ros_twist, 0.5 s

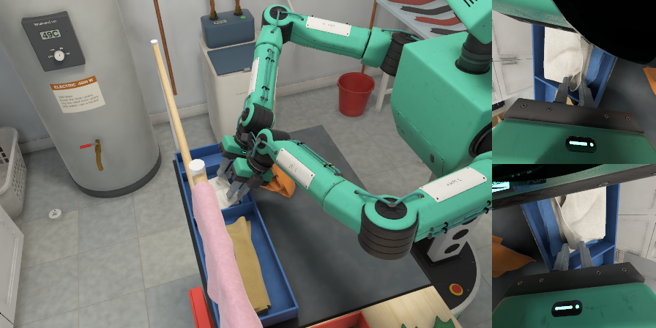R 693 -141 50, 55 2 -84, 84 1 55, 21. L 688 -41 58, 54 -5 -84, -84 -1 -55, 21. Base. Camera 828 675 923, -17 -68 -71, -96 29 -5

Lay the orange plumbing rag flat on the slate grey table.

right_twist: {linear: {x: -0.021, y: 0.001, z: -0.001}, angular: {x: 0.01, y: 0.39, z: 0.00}}
right_gripper: {position: 0.017}
left_twist: {linear: {x: -0.022, y: -0.001, z: -0.002}, angular: {x: 0.01, y: 0.39, z: -0.02}}
left_gripper: {position: 0.017}
cmd_vel: {linear: {x: 0.000, y: 0.000}, angular: {z: 0.000}}
